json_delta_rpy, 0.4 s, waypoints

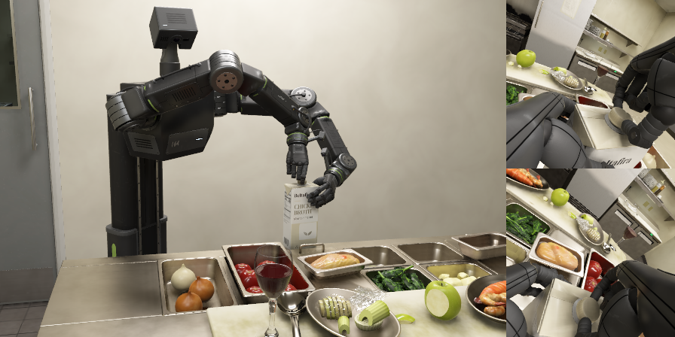R 498 70 196, 0 0 -100, 52 -85 0, 13, tips 14 21 90, 14 55 92, 5 37 60, -9 33 54, -18 33 49. L 507 85 162, -60 -71 -37, -76 64 0, 54, tips 14 -8 105, 18 -76 107, 4 -74 106, -10 -74 103, -23 -75 92. Camera 1177 -1268 572, -52 82 -22, 84 54 2

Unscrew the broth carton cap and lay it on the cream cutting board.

{"right": {"position": {"x": 0.3, "y": -0.1, "z": -0.3}, "grip": 0.00, "thumb": {"thumb_x": 1.0, "thumb_y": 13.1, "thumb_z": -4.9}, "index": {"index_x": 3.0, "index_y": -14.0, "index_z": -6.0}, "middle": {"middle_x": -0.2, "middle_y": 0.0, "middle_z": -4.6}, "ring": {"ring_x": 0.0, "ring_y": 0.0, "ring_z": -2.7}, "little": {"little_x": 0.5, "little_y": 0.0, "little_z": -3.2}}, "left": {"position": {"x": -0.5, "y": 0.8, "z": -2.4}, "rotation": {"roll": -0.2, "pitch": 0.1, "yaw": 0.6}, "grip": 0.49, "thumb": {"thumb_x": -3.2, "thumb_y": -37.2, "thumb_z": -9.3}, "index": {"index_x": -0.7, "index_y": 7.2, "index_z": 0.8}, "middle": {"middle_x": -0.9, "middle_y": 11.9, "middle_z": -2.4}, "ring": {"ring_x": 0.2, "ring_y": 4.7, "ring_z": 0.0}, "little": {"little_x": -0.3, "little_y": 0.8, "little_z": -0.1}}}
